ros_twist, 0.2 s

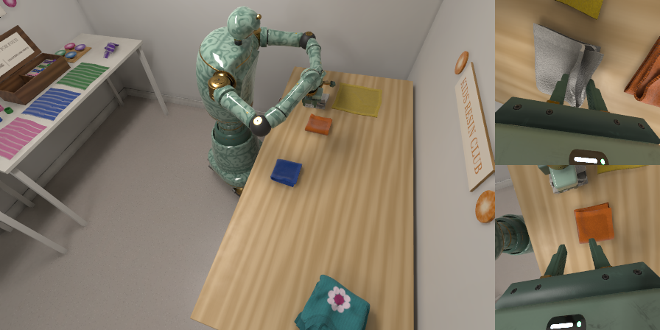R 522 -115 985, 0 35 -94, 100 1 1, 43. L 522 89 843, 0 24 -97, 1 -97 -24, 34. Base. Camera 660 -1176 1894, -27 54 -80, 94 34 -8

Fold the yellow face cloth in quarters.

right_twist: {linear: {x: 0.000, y: 0.000, z: 0.000}, angular: {x: 0.00, y: 0.00, z: 0.00}}
right_gripper: {position: 0.043}
left_twist: {linear: {x: 0.001, y: -0.050, z: 0.020}, angular: {x: -0.38, y: 0.02, z: 0.00}}
left_gripper: {position: 0.034}
cmd_vel: {linear: {x: 0.000, y: 0.000}, angular: {z: 0.00}}
